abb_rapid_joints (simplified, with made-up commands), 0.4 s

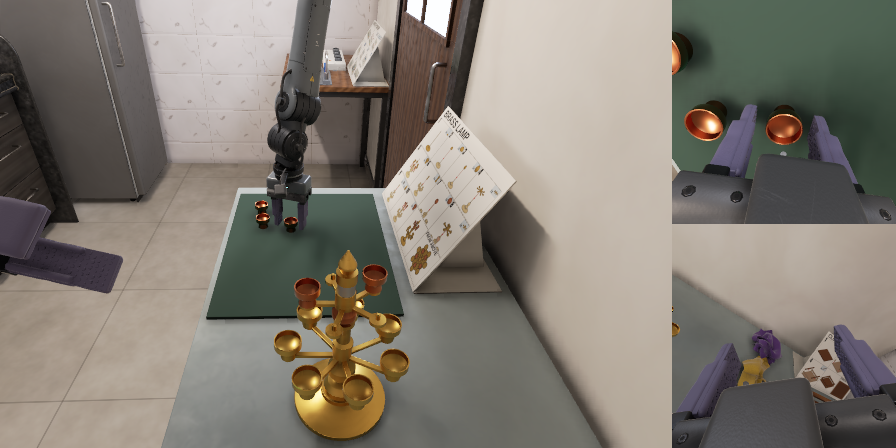R joints -38 12 3 134 -22 -11 -40, 398 -170 430, 89 42 -17, 38 -48 79, 94. L joints 36 62 -126 89 -4 -22 -148, 120 426 35, 0 0 -100, 97 25 0, 52. Torso joints 726. Base. Camera 651 -263 597, -42 72 -55, 85 52 3
T_ROB_R: MoveAbsJ [-38.2,12.0,3.1,133.9,-22.2,-10.9,-40.5], v10, fine, tool0;
T_ROB_R: g_MoveTo 94.0;
T_ROB_L: MoveAbsJ [36.0,61.6,-125.5,89.4,-4.2,-22.2,-147.7], v10, fine, tool0;
T_ROB_L: g_MoveTo 52.3;
Set_torso [726.0];
Set_base [0.0,0.0,0.0];

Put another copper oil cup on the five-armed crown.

T_ROB_L: MoveAbsJ [36.0,61.7,-125.5,89.4,-4.2,-22.2,-147.7], v10, fine, tool0;
T_ROB_L: g_MoveTo 23.4;
Set_base [0.0,-0.1,0.0];
